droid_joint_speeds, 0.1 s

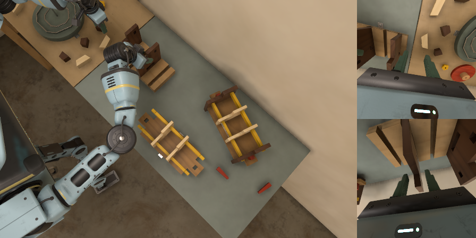R joints 101 -4 -80 62 48 -76 57, 644 83 142, 54 9 -84, -16 99 0, 43. L joints 119 44 -92 85 -84 94 -129, 556 280 199, 0 0 -100, -17 99 0, 42. Torso joints 453. Base. Camera 453 -418 1137, 14 19 -97, 81 -59 0

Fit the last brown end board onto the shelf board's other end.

[-0.11, -0.22, -0.01, -0.61, 0.00, 0.35, -0.34, 0.61, -0.02, -0.81, 0.02, -1.15, -0.06, 0.08, -0.26, 0.62, 0.000, 0.000, 0.000, 0.00]
